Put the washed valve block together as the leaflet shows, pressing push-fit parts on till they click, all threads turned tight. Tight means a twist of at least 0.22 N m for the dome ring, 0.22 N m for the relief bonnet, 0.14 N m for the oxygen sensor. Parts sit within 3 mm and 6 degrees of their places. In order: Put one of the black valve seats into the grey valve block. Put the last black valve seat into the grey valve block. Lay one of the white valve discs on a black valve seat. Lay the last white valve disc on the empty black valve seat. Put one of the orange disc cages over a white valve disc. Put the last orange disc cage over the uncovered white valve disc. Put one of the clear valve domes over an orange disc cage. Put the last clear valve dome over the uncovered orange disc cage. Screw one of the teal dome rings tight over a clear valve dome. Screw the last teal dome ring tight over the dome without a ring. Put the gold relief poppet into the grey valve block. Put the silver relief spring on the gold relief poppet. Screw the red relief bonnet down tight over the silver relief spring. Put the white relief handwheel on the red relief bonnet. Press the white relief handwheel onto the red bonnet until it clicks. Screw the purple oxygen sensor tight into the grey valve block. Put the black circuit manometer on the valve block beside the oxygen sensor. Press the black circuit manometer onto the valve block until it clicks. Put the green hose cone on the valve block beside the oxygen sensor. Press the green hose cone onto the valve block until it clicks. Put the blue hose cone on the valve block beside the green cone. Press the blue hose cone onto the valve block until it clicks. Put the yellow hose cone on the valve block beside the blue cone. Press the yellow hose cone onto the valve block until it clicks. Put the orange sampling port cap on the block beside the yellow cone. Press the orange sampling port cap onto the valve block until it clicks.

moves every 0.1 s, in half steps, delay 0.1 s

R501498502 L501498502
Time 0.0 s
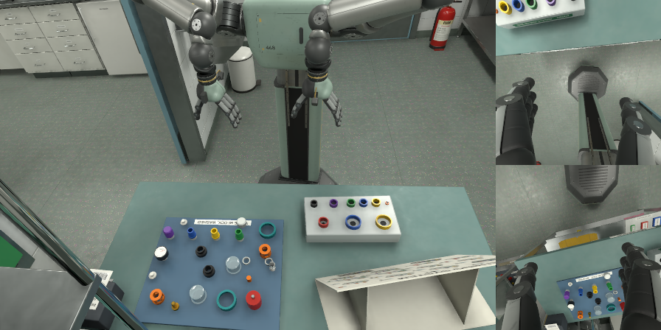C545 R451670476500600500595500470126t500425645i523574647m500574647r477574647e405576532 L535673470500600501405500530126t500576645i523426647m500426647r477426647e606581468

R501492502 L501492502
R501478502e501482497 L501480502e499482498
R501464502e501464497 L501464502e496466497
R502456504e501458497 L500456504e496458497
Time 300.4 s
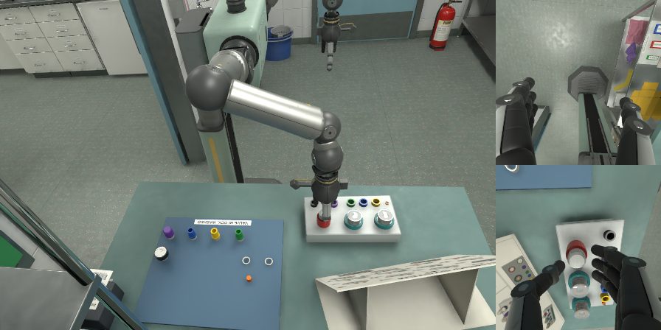C545 R530704397502600504507496600041t500470645i523528647m500529647r477528647e464594406 L563677570499600500485500401126t500576645i523426647m500426647r477426647e554585641

R500500538493500503500
R500510524
R499518512
R498520505
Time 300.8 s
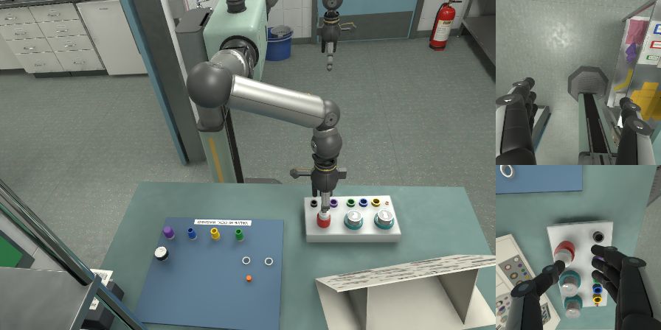C545 R531703404500600500507500600041t500470645i523528647m500529647r477528647e465594406 L563677571499600500485500401126t500576645i523426647m500426647r477426647e554585641

R499520503
R497528504
R499530503
hold
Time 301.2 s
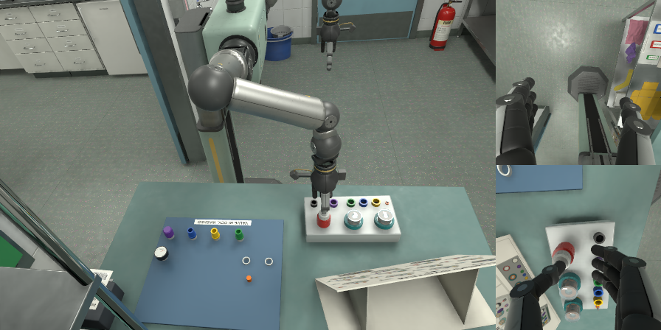C545 R531705404500600497507503600040t500471644i523528647m500529647r477528647e466596405 L562677571499600500485500401126t500576645i523426647m500426647r477426647e554585641

hold
Rt500498502
Rt500498503
R497522504
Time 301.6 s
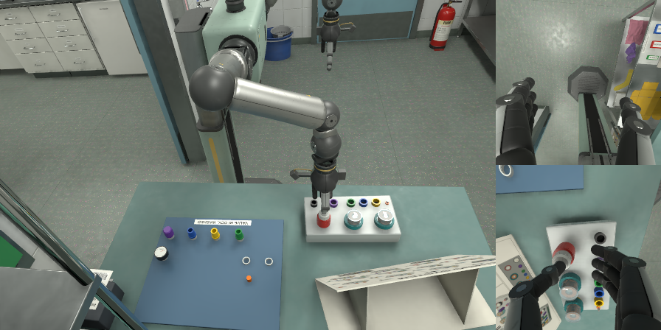C545 R531705404500600496508504600040t500471643i523528647m500529647r477528647e467596405 L563677571499600500485500401126t500576645i523426647m500426647r477426647e554585641

R497514504
R498504501t500498503
R498494501
R493482499t500497502i500501500m500500499r500501500
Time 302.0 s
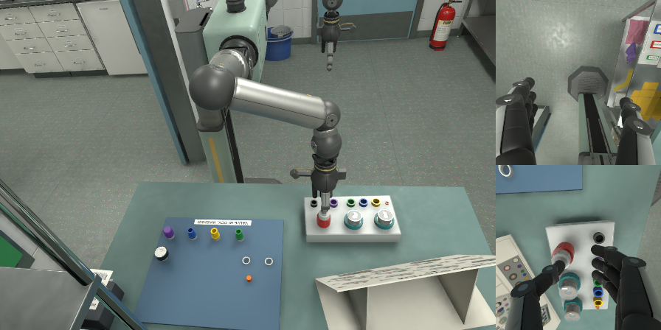C545 R531705404500600498507502600041t500470645i523528647m500529647r477528647e466596405 L563677571499600500485500401126t500576645i523426647m500426647r477426647e554585641

R481474498
R461476497502490499500t500500499m500501500
R434488492500474500500t500501498
R408500484500460500500
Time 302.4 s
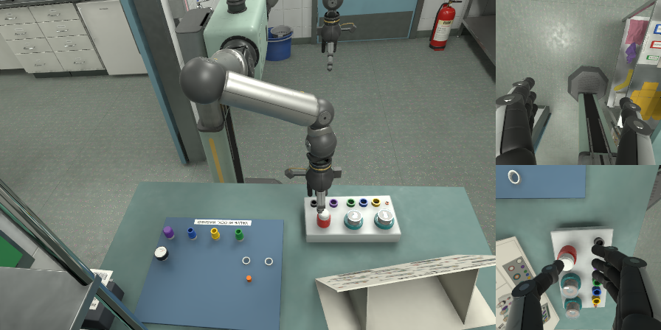C545 R525701403500600500502500600043t500468646i523529647m500529646r477529647e461591407 L563677570499600500485500401126t500576645i523426647m500426647r477426647e554585641

R386508479500448500500t500501499e441446544
R375512480500442500500e444444551
R371512484500438500500
R370514487500438500500
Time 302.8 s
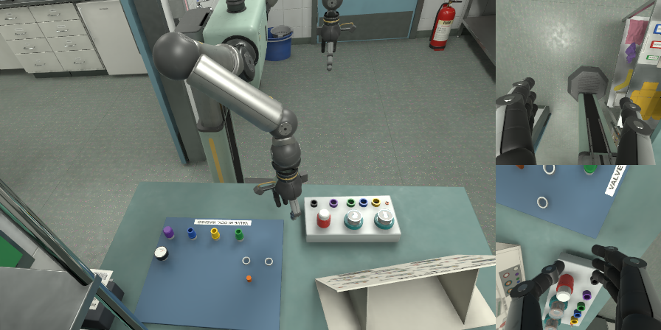C545 R501703398500600499463501593042t500469645i523529647m500529647r477529647e449580416 L563677570499600500485500401126t500576645i523426647m500426647r477426647e554585641

R371514488500440500500
R368514492500438500500
R367514495500436500500
R369514498500438500500
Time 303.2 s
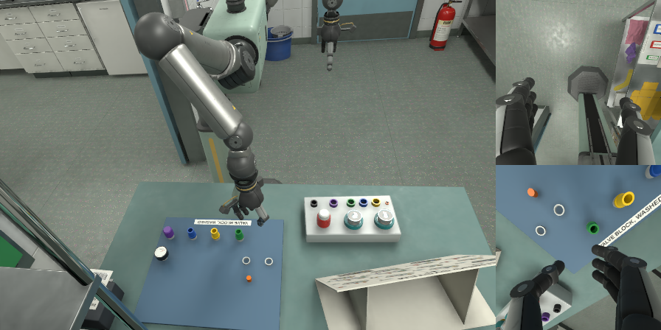C545 R472706395501600500426501567042t500469645i523529647m500529647r477529647e439573427 L563677570499600500485500401126t500576645i523426647m500426647r477426647e554585641

R368514503497438499500
R367514505497438499500
R368514507498438501500
R370516511500438500500e516496492
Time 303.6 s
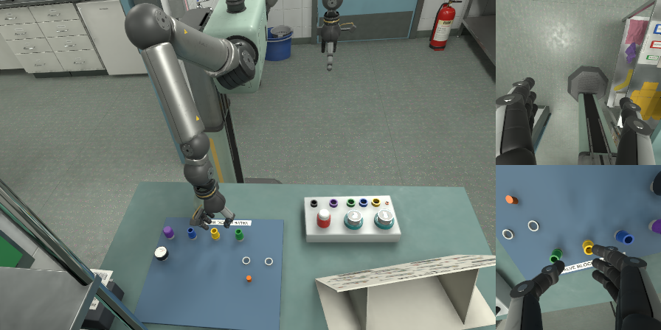C545 R443709396501600499404501527042t500469645i523529647m500529647r477529647e433570434 L563677570499600500485500401126t500576645i523426647m500426647r477426647e554585641

R372516514499440498500e546500467
R377516516498442501500e554514450
R387512518498448501500e530528455
R404512517497460499500e498532472
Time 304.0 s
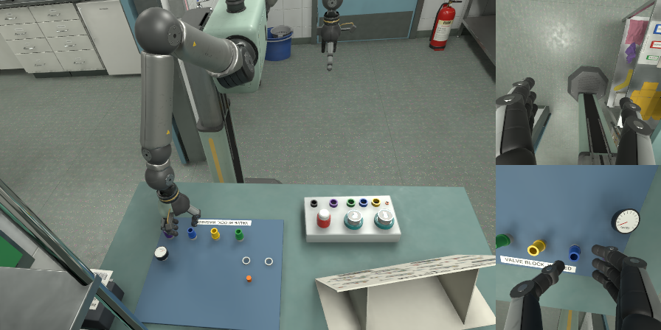C545 R419712398500600500401500487042t500469645i523529647m500529647r477529647e440571428 L563677570499600500485500401126t500576645i523426647m500426647r477426647e554585641

R425514516497474499500e480528485
R452516512500488500500e479524492
R477518507500496500500e485520492
R495516503
